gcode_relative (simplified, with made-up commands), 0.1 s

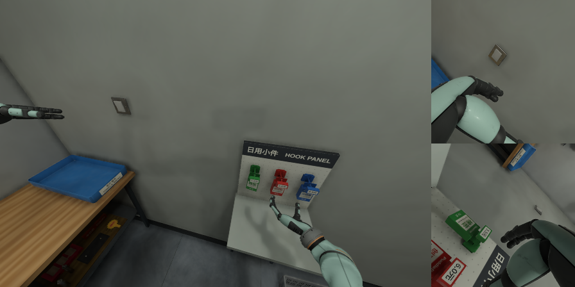R 453 -143 265, 100 0 -6, 0 100 1, 72, tips 12 -3 105, 18 81 106, 3 83 106. L 277 466 624, 67 -70 -26, -63 -72 30, 81, tips 13 10 103, 18 -89 104, 3 -89 105. Base. Camera 80 24 751, 80 21 -57, 26 -97 0

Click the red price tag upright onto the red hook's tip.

T1 G91 G1 X9.1 Y11.6 Z-8.1 A0.6 B1.0 C-0.4 S65.0
T1 M100 (thumb) 0.0 6.6 0.6
T1 M100 (index) 0.0 -4.9 0.1
T1 M100 (middle) 0.1 -2.1 0.0
